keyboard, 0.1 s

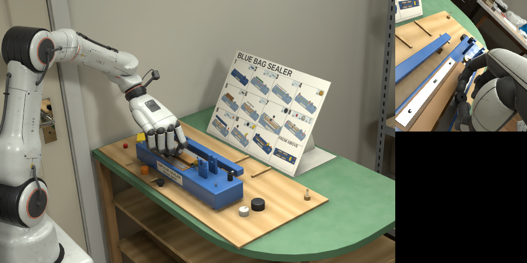R -142 880 1635, 2 100 -2, 71 -2 -71, 4, tips 16 48 154, 33 83 156, 9 63 99, -14 59 89, -31 58 80. Base. Camera 960, -2 44 90, 100 5 0

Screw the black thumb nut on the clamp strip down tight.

> x4 thumb 2 0 0 index -2 1 0
